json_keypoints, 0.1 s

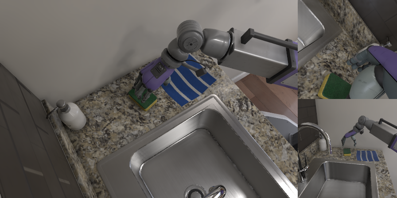R 725 136 1027, 11 -10 -99, 64 76 -1, 84, tips 15 -1 123, 21 98 121, 4 99 123, -12 100 120, -28 98 100. Camera 634 484 1709, 13 -42 -90, -97 -23 -4
{"arm": {"points": [712.0, 147.9, 1145.8, 691.3, 96.0, 1027.5, 758.5, 175.6, 1026.7], "thumb": [15.0, -0.6, 122.7], "index": [21.3, 97.7, 120.8], "middle": [4.0, 99.3, 123.2], "ring": [-12.4, 100.0, 119.6], "little": [-28.3, 98.2, 100.3]}}

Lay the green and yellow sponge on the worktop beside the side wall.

{"arm": {"points": [740.3, 140.5, 1127.1, 728.4, 83.4, 1009.2, 786.5, 174.1, 1008.6], "thumb": [15.4, -3.5, 121.8], "index": [21.2, 97.6, 121.0], "middle": [4.0, 99.2, 123.2], "ring": [-12.4, 99.6, 119.6], "little": [-28.3, 98.6, 100.0]}}
